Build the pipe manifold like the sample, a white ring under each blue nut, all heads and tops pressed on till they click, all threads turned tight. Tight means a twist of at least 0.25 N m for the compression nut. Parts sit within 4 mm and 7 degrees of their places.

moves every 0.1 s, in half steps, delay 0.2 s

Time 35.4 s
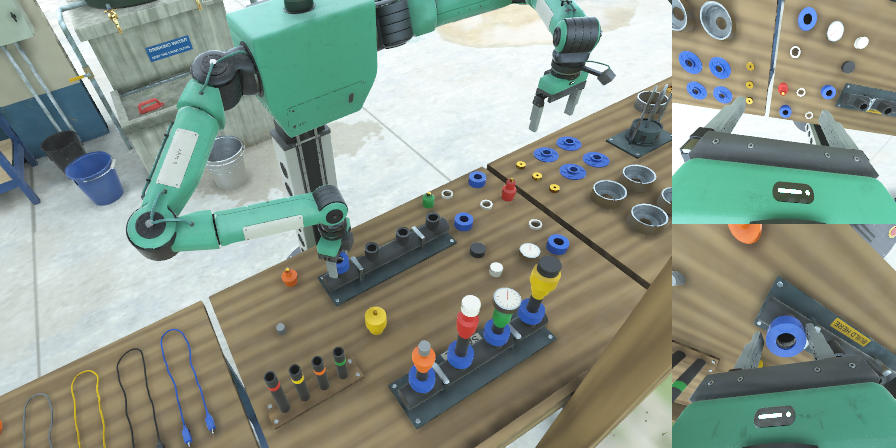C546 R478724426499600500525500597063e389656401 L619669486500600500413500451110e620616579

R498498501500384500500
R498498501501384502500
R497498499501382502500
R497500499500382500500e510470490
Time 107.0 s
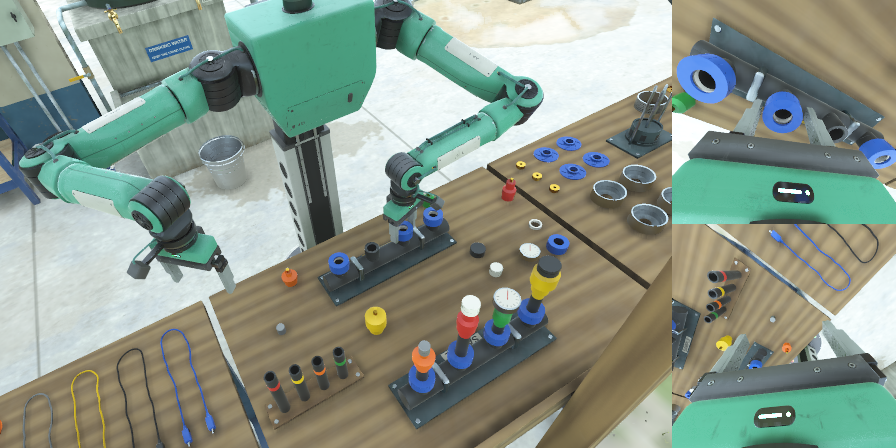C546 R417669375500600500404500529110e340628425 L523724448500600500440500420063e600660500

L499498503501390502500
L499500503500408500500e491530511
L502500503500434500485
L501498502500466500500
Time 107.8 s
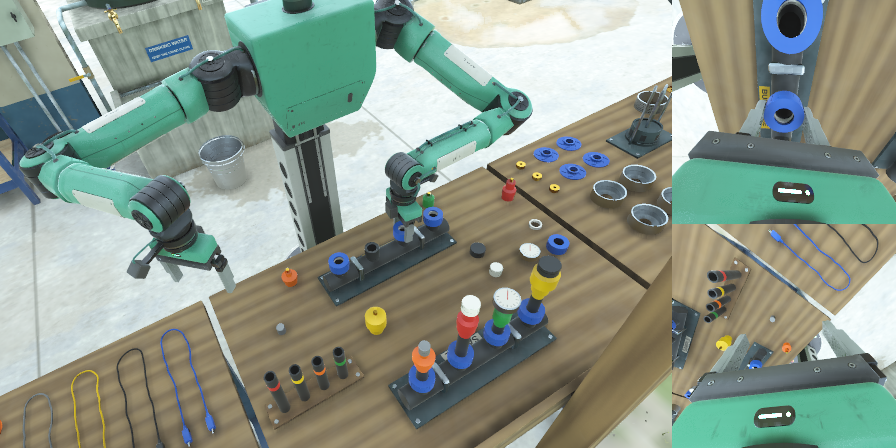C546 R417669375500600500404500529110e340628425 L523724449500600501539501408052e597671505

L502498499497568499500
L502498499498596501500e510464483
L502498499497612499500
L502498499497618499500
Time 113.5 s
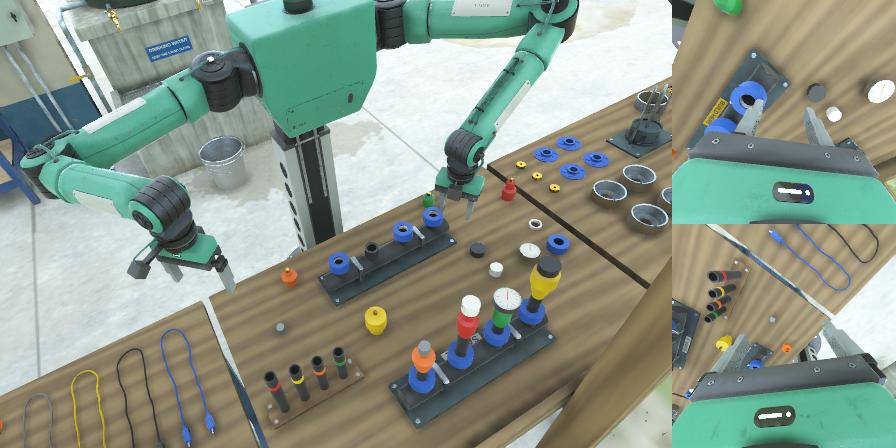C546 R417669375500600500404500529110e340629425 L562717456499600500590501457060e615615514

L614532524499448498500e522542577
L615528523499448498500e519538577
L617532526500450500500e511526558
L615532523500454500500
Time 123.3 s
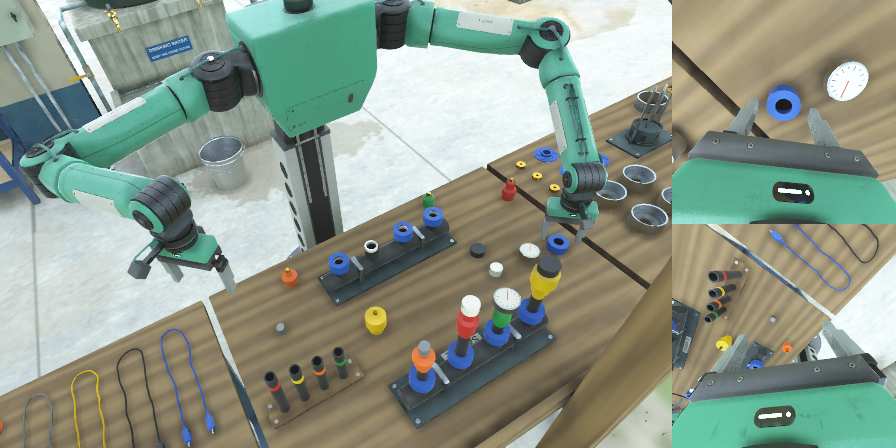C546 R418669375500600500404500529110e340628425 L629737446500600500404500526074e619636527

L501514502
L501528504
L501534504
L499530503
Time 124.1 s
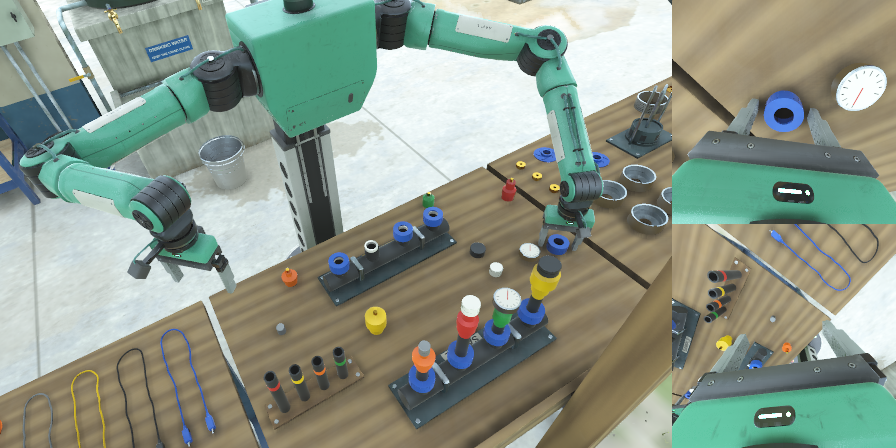C546 R418669375500600500404500529110e340628425 L629745446500600501403500526074e618641525

L499498503
hold
hold
hold
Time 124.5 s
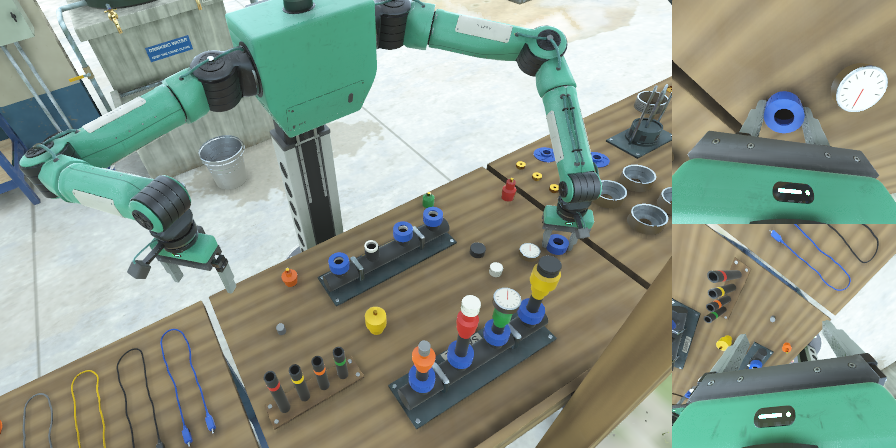C546 R418669375500600500404500529110e340628425 L629745446501600500403500526052e618641525

L498498501500500500495
hold
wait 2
L497476502500498500500
L489454502500492500500
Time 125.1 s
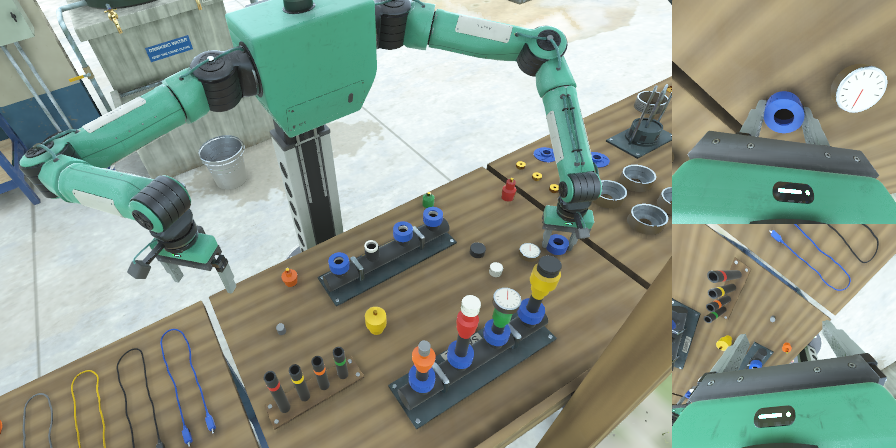C546 R418669375500600500404500529110e340628425 L629745446501600500403500526052e618641525

L458440500500480500500
L426440498500470500500e506464501
L397448495501460502500e502466492
L382458494501454502500
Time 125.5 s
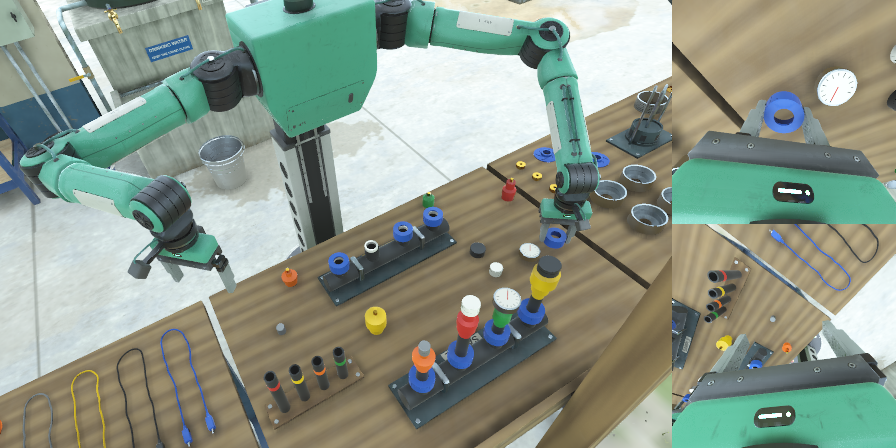C546 R418669375500600500404500529110e340628425 L623736445501600500401501516052e619637527

L375466494501448502500
L375466494499444503500
L377466495499440503500e489490464
L377466495500438500500e485490454
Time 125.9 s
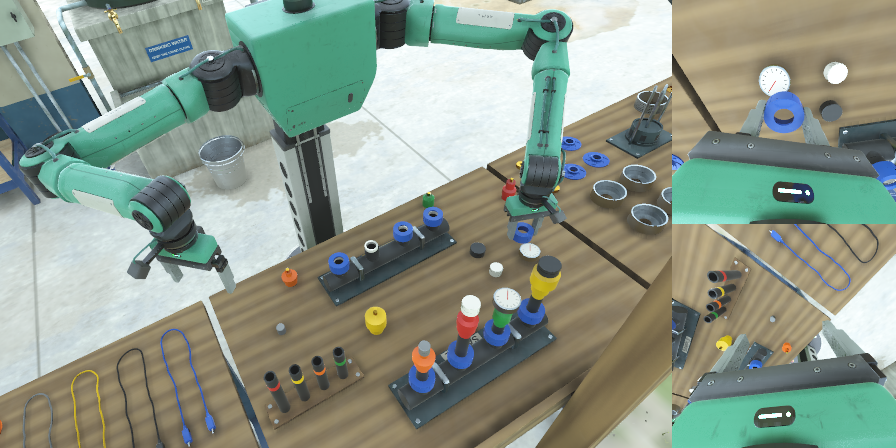C546 R417669375500600500404500530110e340628425 L599727444501600500402501481052e619631525

L377468495500436500500e482496449
L377468495501434502500e476498441
L377468495501434502500e473496436
L380466495501436502500
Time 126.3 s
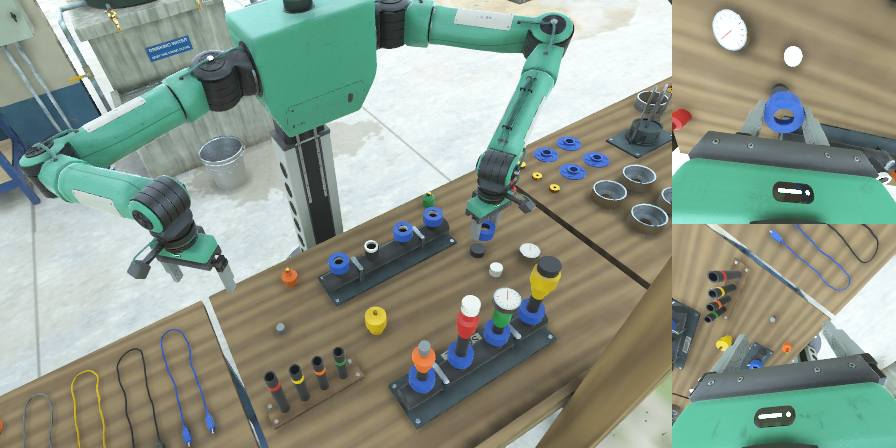C546 R418669375500600500404500529110e340628425 L576721442501600500417501445052e617629517

L380466495500436500500
L379466493500438500500
L377468495500440500500e449504423
L377466495499444503500e446500425
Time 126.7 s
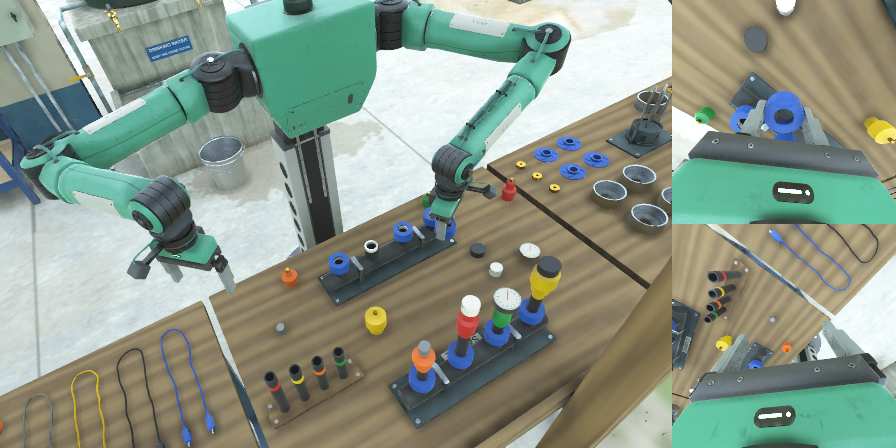C546 R417669375500600500404500529110e340629425 L546713440501600501456501410052e610629503

L377466495499448503500e437498422
L381470497500454500500
L396478497500462500500
L418494498500472500500
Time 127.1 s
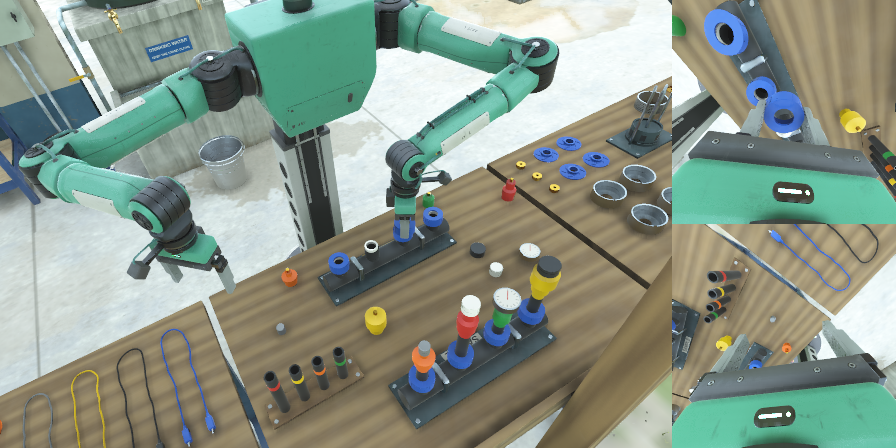C546 R417669375500600500404500530110e340628425 L520707438500600500494500400052e599629487

L454514500498484501500
L482528502498494501500
L498522504
hold
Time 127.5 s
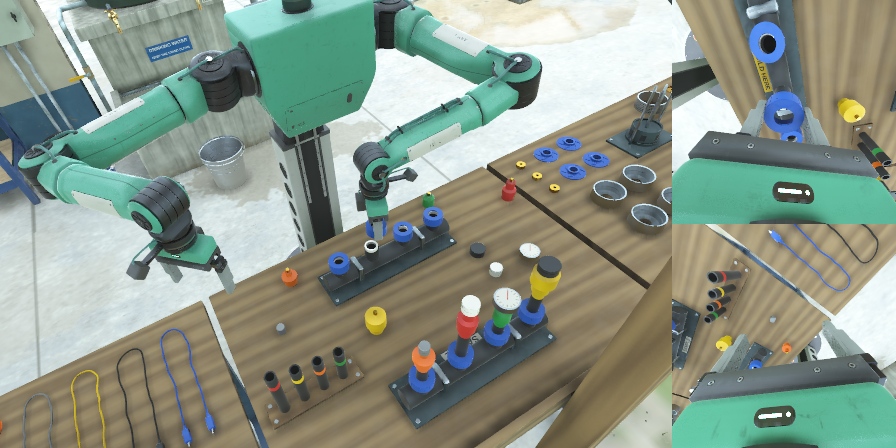C546 R417669375500600500404500530110e340628425 L505707437500600500511500401052e587632476

L501498502
hold
hold
hold
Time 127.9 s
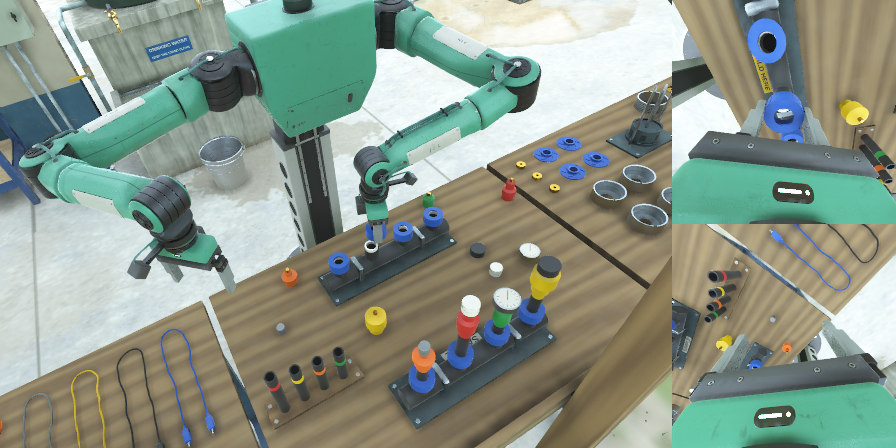C546 R417669375500600500404500529110e340628425 L505709437500600500512500401052e587634476

L494514502
L488530501
L484540501e479522488
L487540502e484520491
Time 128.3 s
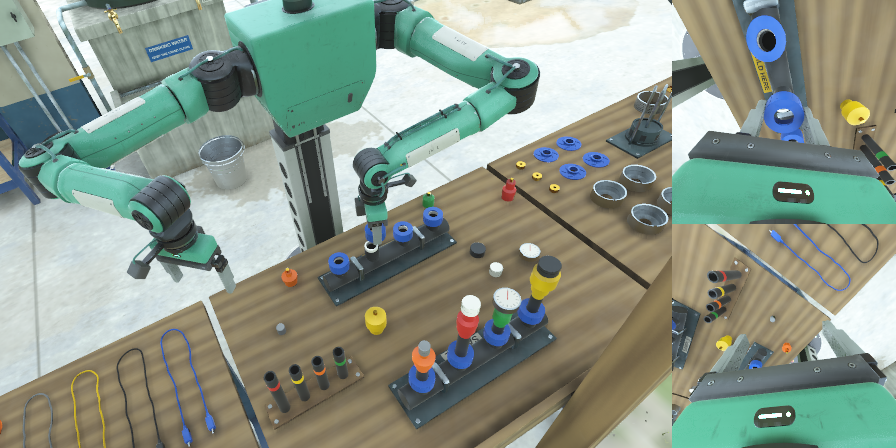C546 R417669375500600500404500530110e340628425 L504712437500600500512500401052e586634475

L492534503e489518495
L497526502
L499522503
L502520503
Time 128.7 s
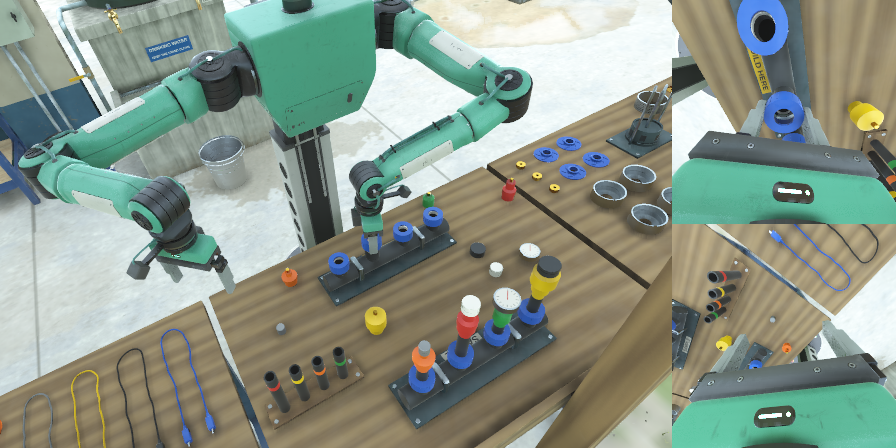C546 R417669375500600500404500530110e340628425 L502720436500600500512500401052e583639474

L502512503
L501504502
hold
hold
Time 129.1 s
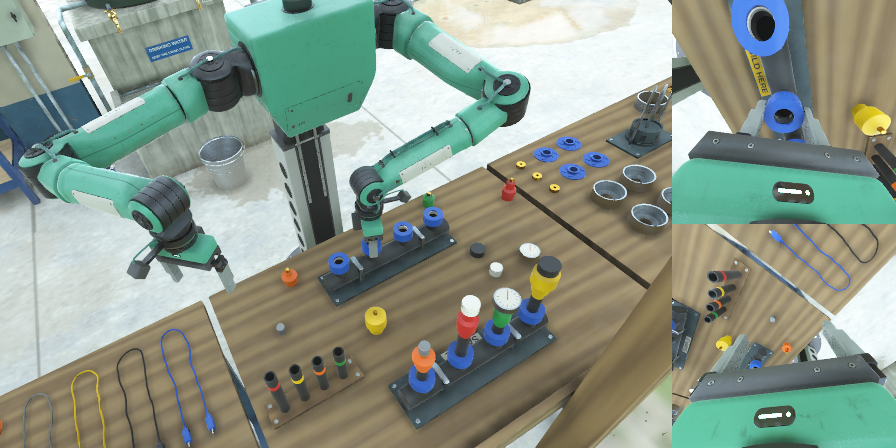C546 R417669375500600500404500529110e340628425 L502723436500600500511500401052e582641474

L501502502500526500500
L501502502500558500500
L501502502500586500500e494482492
L502502503498602501500
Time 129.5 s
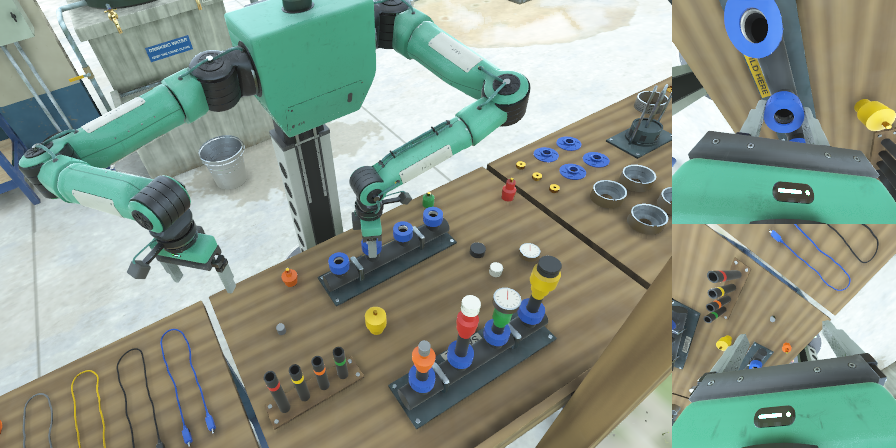C546 R417669375500600500404500529110e340628425 L502723436500600500505500400052e582641474

L502502503498612501500e494478492
L502502503498614501500
L502502503498614501500e492480491
L502502503498614501500
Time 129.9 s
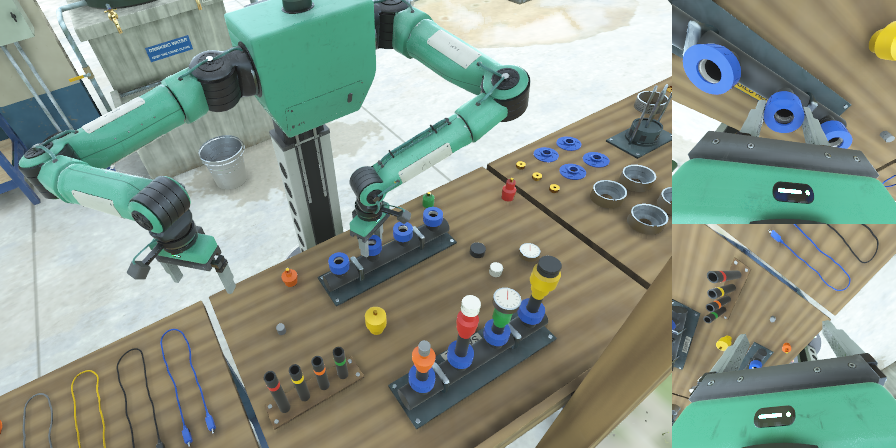C546 R417669375500600500404500530110e340628425 L502723436500600501431501427052e581637472

L502502503498614501500e493482493
L502502503498614501500
L502502503498616501500e493478493
L503502501498616501500
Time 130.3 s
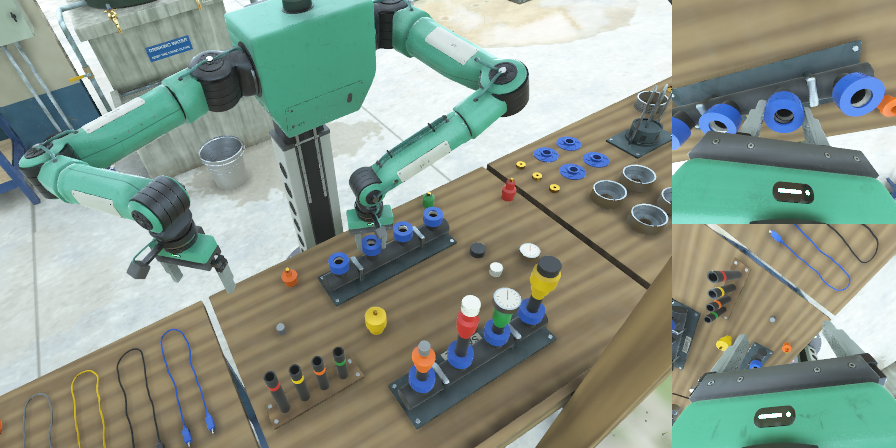C546 R417669375500600500404500530110e340628425 L502723436501600501400501501052e580632470

L503502501498614501500
L503504501498614501500e495490496
L503504501499614503500
L503504501499614503500e495486496
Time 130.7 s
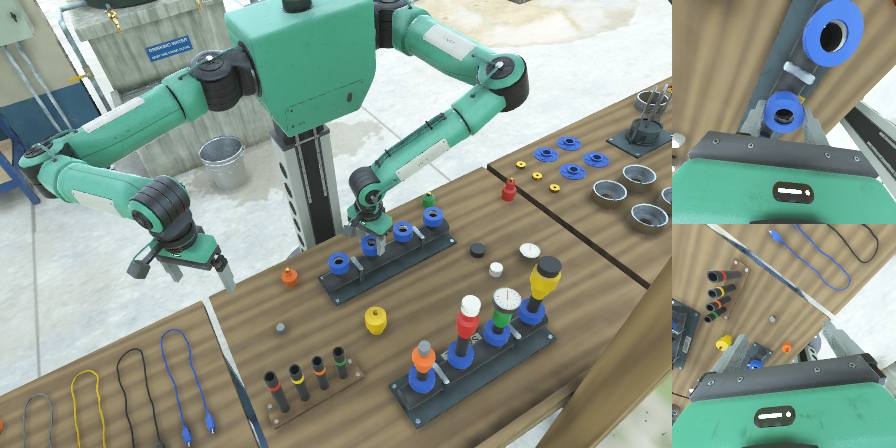C546 R417669375500600500404500529110e340628425 L502723436501600500434501575052e578628469

Re502510499 L503504501498614501500
L503504501498614501500
L501504502498614501500
L501504502498614501500e493490493
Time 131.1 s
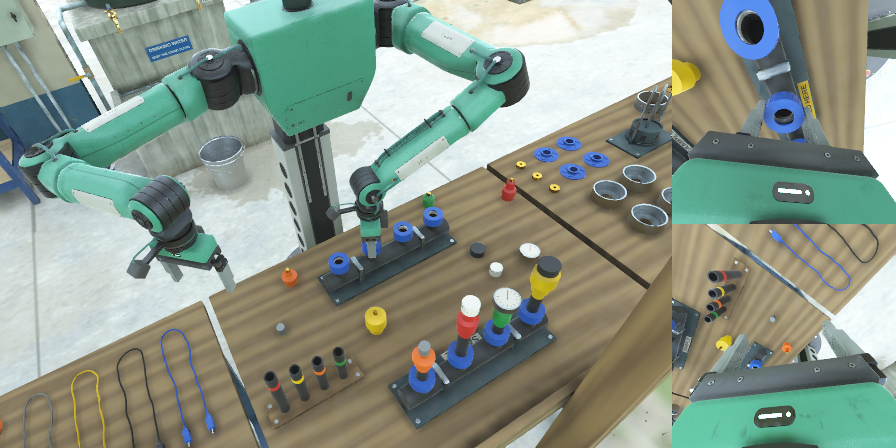C546 R417669375500600500404500529110e340628425 L501723436500600500510500600052e577625468

L501504502498614501500
L501504502498614501500
L501504502498614501500e492492496
Re501492497 L501504502498614501500
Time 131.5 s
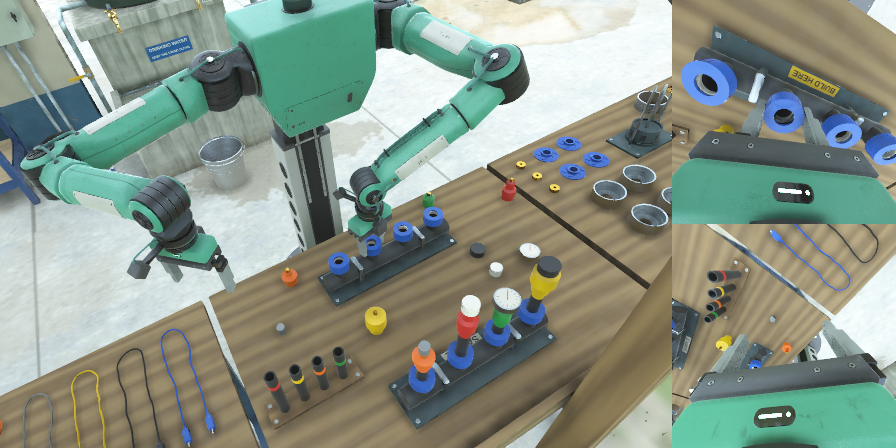C546 R417669375500600500404500529110e340629425 L501723436500600500580500560052e576622467

L501504502498614501500
L501504502497614502500e496494498
L501504502498614504500
L501504502499612503500
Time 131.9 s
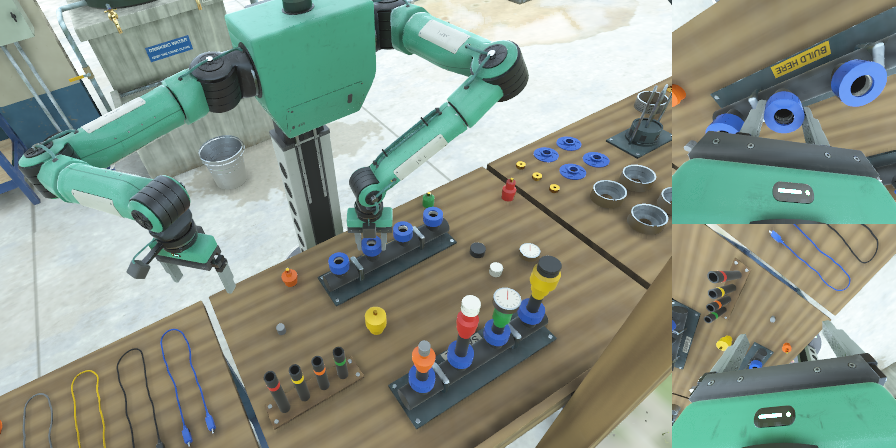C546 R417669375500600500404500530110e340628425 L501723436501600500598499482052e574620466

L501504504499596503500e496498498
Re503508498 L501504504499576503500
L501502504501544502500
hold
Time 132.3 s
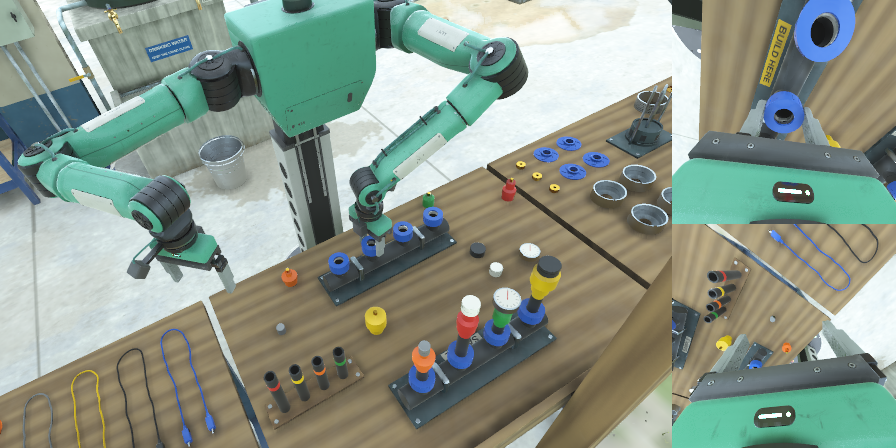C546 R417669375500600500404500530110e340627425 L501724436500600500566500425052e573618466

hold
hold
L501498502500500500500
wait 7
L501498502500500500511
hold
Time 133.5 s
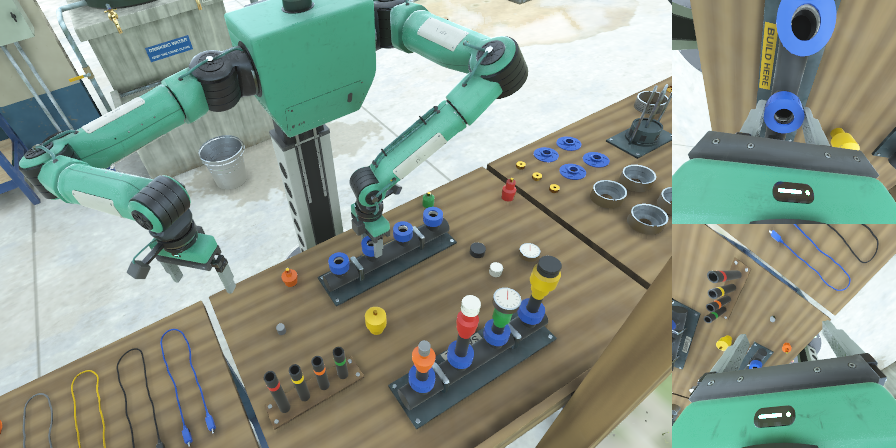C546 R417669375500600500404500529110e340628425 L501724436500600500551500414052e573617466

hold
L501498504501484502500
L501498504501456502500
L499498503500426500500
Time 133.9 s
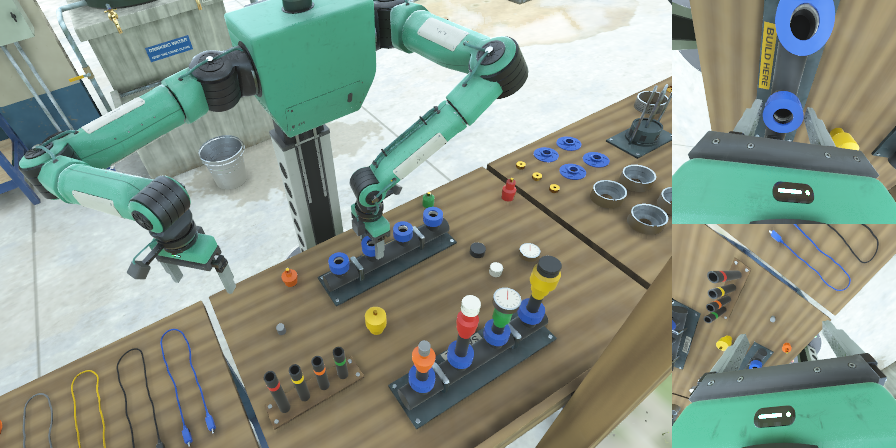C546 R417669375500600500404500530110e340628425 L502723436500600500551500414063e573617466

L499498503500402500500e500504500
L499500503500390500500
L501498502502386499500
L502498503502386499500e504512502
